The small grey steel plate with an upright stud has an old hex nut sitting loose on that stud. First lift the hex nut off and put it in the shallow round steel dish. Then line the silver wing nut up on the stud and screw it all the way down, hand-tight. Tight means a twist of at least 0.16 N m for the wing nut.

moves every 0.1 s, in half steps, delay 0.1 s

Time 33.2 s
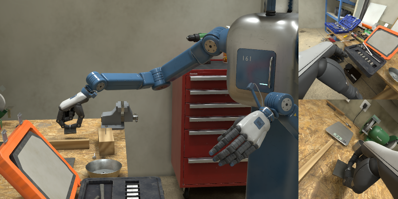C514 R402657731493600499401493491000t524554654i527577657m509564589r486561579l469559572e516610812 L562631592428566524532500595136t521515675i530352677m506351678r482350673l460353646e698664631

R534474415499492497500
R535486413499490497500
R535492413498490499500
R537496414498490499500
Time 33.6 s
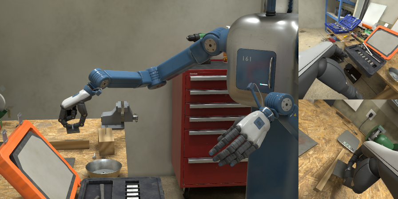C514 R407653715493600500401493486000t524554654i527577657m509564589r486561579l469559572e511609808 L562631592428566524532500595136t521515675i530352677m506351678r482350673l460353646e698665631

R538494412498492499500
R536494411500492500500
R536494411500490500500
R535494413498490499500
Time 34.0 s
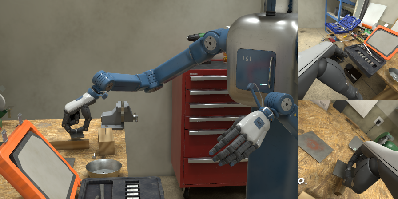C514 R416653694493600500403493479000t524554654i527577657m509564589r486561579l469559572e504614796 L562631592429566524532500595136t521515675i530352677m506351678r482350673l460353646e698665631

R537494414497492501500
R536494411497492501500e483526440
R536496411498490499500
R534502416498490499500
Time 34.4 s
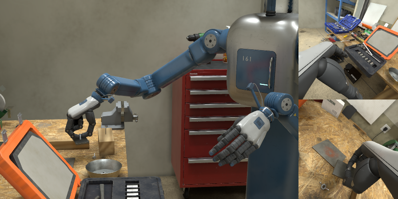C514 R422653677493600499404493474000t524554654i527577657m509564589r486561579l469559572e502618787 L562631592429566524532500595136t521515675i530352677m506351678r482350673l460353646e698665631

R533510423498492499500
R526518437497494501500
R522524453497496501500
R515526472
